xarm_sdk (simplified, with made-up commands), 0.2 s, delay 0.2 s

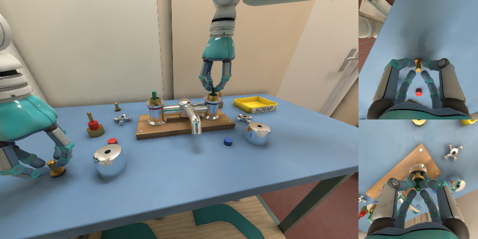R 502 -195 119, -1 -1 -100, -99 -12 1, 17, tips 0 -16 120, 13 0 120, 0 15 120, -15 0 120. L 367 190 34, -1 1 -100, 9 100 1, 22, tips 0 18 122, 17 0 122, 0 -17 122, -18 0 122. Base. Camera 166 -18 216, 85 -17 -50, -20 -98 0
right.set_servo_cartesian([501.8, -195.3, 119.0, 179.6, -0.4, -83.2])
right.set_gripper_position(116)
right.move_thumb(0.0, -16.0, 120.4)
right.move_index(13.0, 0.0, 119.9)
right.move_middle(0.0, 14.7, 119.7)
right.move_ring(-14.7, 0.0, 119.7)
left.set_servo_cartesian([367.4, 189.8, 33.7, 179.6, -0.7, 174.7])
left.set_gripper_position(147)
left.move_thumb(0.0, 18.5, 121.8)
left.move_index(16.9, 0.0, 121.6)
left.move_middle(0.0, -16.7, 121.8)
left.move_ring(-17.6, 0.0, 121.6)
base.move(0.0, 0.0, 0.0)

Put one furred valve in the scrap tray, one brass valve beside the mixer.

right.set_servo_cartesian([501.9, -195.2, 118.6, 179.6, -0.4, -83.2])
right.set_gripper_position(48)
right.move_thumb(0.0, -19.3, 123.3)
right.move_index(19.0, 0.0, 123.8)
right.move_middle(0.0, 18.9, 123.6)
right.move_ring(-19.2, 0.0, 123.7)
left.set_servo_cartesian([367.5, 189.9, 34.3, 179.6, -0.7, 174.7])
left.set_gripper_position(177)
left.move_thumb(0.0, 20.4, 124.3)
left.move_index(21.1, 0.0, 124.4)
left.move_middle(0.0, -21.1, 124.2)
left.move_ring(-21.7, 0.0, 124.5)
